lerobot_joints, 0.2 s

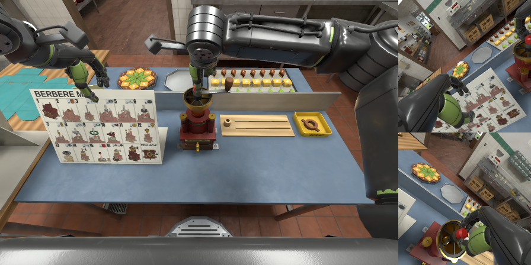R joints 101 18 -89 101 64 -88 83, 503 6 297, 1 0 -100, 100 0 1, 16, tips 14 30 124, 24 62 125, 6 60 125, -10 43 56, -22 42 51. L joints 117 70 -94 126 79 -81 56, 430 267 342, 0 0 -100, -100 1 0, 43, tips 15 -18 124, 24 -75 126, 6 -76 125, -10 -40 66, -22 -39 59. Torso joints 459. Base. Head 0 54. Camera 96 2 618, 58 0 -81, 0 -100 0
{"right_j1.pos": 100.8, "right_j2.pos": 18.1, "right_j3.pos": -88.7, "right_j4.pos": 101.4, "right_j5.pos": 63.5, "right_j6.pos": -88.0, "right_j7.pos": 83.4, "right_grip.pos": 17, "right_thumb_x.pos": 14.3, "right_thumb_y.pos": 30.2, "right_thumb_z.pos": 124.0, "right_index_x.pos": 24.0, "right_index_y.pos": 61.7, "right_index_z.pos": 125.4, "right_middle_x.pos": 6.2, "right_middle_y.pos": 60.5, "right_middle_z.pos": 124.6, "right_ring_x.pos": -9.8, "right_ring_y.pos": 42.8, "right_ring_z.pos": 55.7, "right_little_x.pos": -21.9, "right_little_y.pos": 41.7, "right_little_z.pos": 50.8, "left_j1.pos": 116.9, "left_j2.pos": 70.2, "left_j3.pos": -94.2, "left_j4.pos": 125.8, "left_j5.pos": 79.1, "left_j6.pos": -80.8, "left_j7.pos": 56.2, "left_grip.pos": 44, "left_thumb_x.pos": 15.1, "left_thumb_y.pos": -17.8, "left_thumb_z.pos": 124.4, "left_index_x.pos": 23.6, "left_index_y.pos": -75.2, "left_index_z.pos": 125.6, "left_middle_x.pos": 6.3, "left_middle_y.pos": -75.9, "left_middle_z.pos": 124.8, "left_ring_x.pos": -10.1, "left_ring_y.pos": -39.9, "left_ring_z.pos": 66.3, "left_little_x.pos": -21.7, "left_little_y.pos": -39.3, "left_little_z.pos": 59.2, "t1.pos": 459.0, "forward.pos": 0.0, "left.pos": 0.0, "turn_left.pos": 0.0, "pan.pos": 0.1, "tilt.pos": 54.4}

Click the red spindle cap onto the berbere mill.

{"right_j1.pos": 100.6, "right_j2.pos": 18.1, "right_j3.pos": -88.9, "right_j4.pos": 101.3, "right_j5.pos": 63.6, "right_j6.pos": -88.0, "right_j7.pos": 83.4, "right_grip.pos": 2, "right_thumb_x.pos": 15.7, "right_thumb_y.pos": 36.8, "right_thumb_z.pos": 122.0, "right_index_x.pos": 22.9, "right_index_y.pos": 57.2, "right_index_z.pos": 123.9, "right_middle_x.pos": 5.6, "right_middle_y.pos": 58.0, "right_middle_z.pos": 123.6, "right_ring_x.pos": -10.7, "right_ring_y.pos": 42.5, "right_ring_z.pos": 55.9, "right_little_x.pos": -21.5, "right_little_y.pos": 41.6, "right_little_z.pos": 51.1, "left_j1.pos": 116.9, "left_j2.pos": 70.2, "left_j3.pos": -94.2, "left_j4.pos": 125.8, "left_j5.pos": 79.1, "left_j6.pos": -80.8, "left_j7.pos": 56.1, "left_grip.pos": 45, "left_thumb_x.pos": 15.8, "left_thumb_y.pos": -17.3, "left_thumb_z.pos": 124.4, "left_index_x.pos": 23.7, "left_index_y.pos": -75.0, "left_index_z.pos": 125.6, "left_middle_x.pos": 6.2, "left_middle_y.pos": -75.9, "left_middle_z.pos": 124.8, "left_ring_x.pos": -10.1, "left_ring_y.pos": -39.9, "left_ring_z.pos": 66.4, "left_little_x.pos": -21.5, "left_little_y.pos": -39.3, "left_little_z.pos": 59.2, "t1.pos": 458.9, "forward.pos": -0.2, "left.pos": -0.1, "turn_left.pos": 0.0, "pan.pos": 0.1, "tilt.pos": 54.4}
